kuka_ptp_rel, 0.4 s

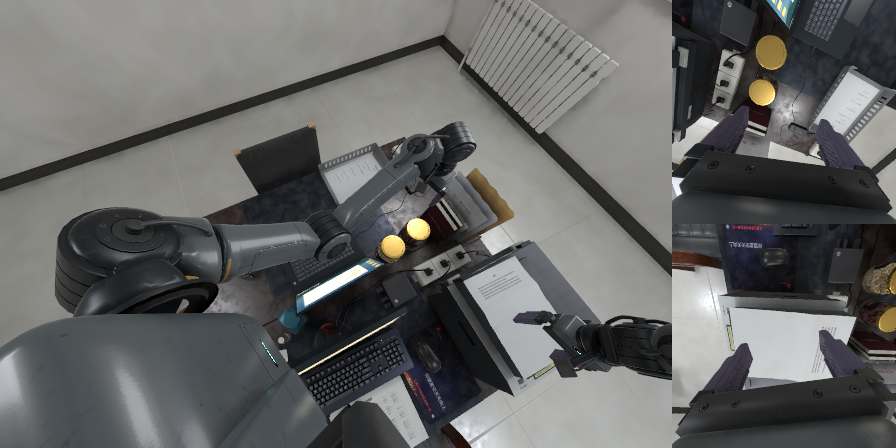R joints 100 43 -118 86 -70 9 134, 539 -323 1185, 0 0 -100, 3 100 0, 94. L joints 41 -11 4 69 -29 -113 32, 620 138 1191, 0 0 -100, 0 100 0, 94. Torso joints 690. Base. Head 50 69. Camera 196 43 1797, 23 28 -93, 76 -65 0

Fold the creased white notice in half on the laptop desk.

R: PTP_REL {A1 -3.20, A2 -3.60, A3 1.69, A4 -9.06, A5 0.20, A6 1.42, A7 6.94}
